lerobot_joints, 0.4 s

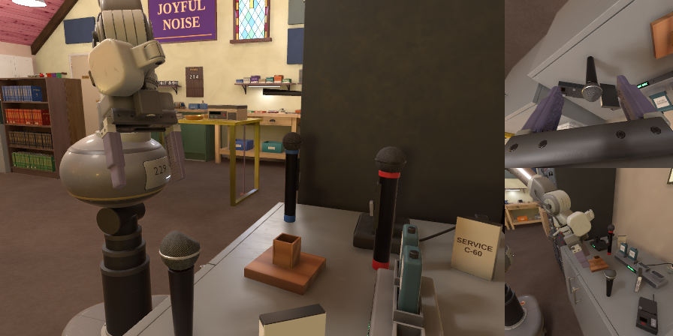R joints 52 47 1 84 7 27 -23, 456 -500 120, 30 -25 -92, 56 83 -5, 78. Torso joints 161. Camera 736 -914 233, -28 94 -20, 96 29 1
{"j1.pos": 51.9, "j2.pos": 46.6, "j3.pos": 1.5, "j4.pos": 83.6, "j5.pos": 6.7, "j6.pos": 27.3, "j7.pos": -23.1, "grip.pos": 83, "t1.pos": 160.8}

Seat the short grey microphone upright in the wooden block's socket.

{"j1.pos": 45.6, "j2.pos": 56.3, "j3.pos": -4.6, "j4.pos": 73.1, "j5.pos": 11.4, "j6.pos": 18.7, "j7.pos": -9.5, "grip.pos": 83, "t1.pos": 160.8}
